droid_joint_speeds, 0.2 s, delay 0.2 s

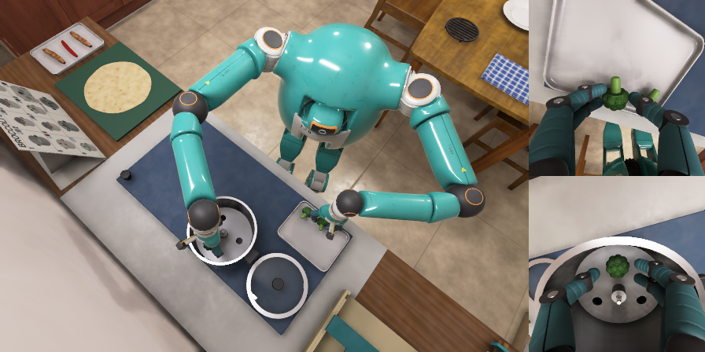R joints 98 47 -74 63 -92 89 -20, 624 -207 160, 10 -5 -99, -54 -84 -1, 48, tips 0 -33 146, 12 32 147, -12 32 147. L joints 83 55 -72 113 -96 80 -14, 417 112 62, 1 -9 -100, 1 -100 9, 32, tips 0 25 145, 12 -22 146, -12 -27 146. Torso joints 467. Base. Camera 731 -32 1028, -39 -10 -92, -33 94 4

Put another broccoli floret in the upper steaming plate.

[-0.04, 0.40, 0.38, 0.52, 0.46, 0.02, -0.22, 0.57, 0.000, 0.000, 0.000, 0.000, 0.000, 0.000, 0.000, 0.000, 0.000, -0.06, 0.13, 0.42, -0.08, 0.52, -0.30, 0.99, 0.87, 0.000, 0.000, 0.000, 0.000, 0.000, 0.000, 0.000, 0.000, 0.000, 0.000, 0.000, 0.000, 0.00]
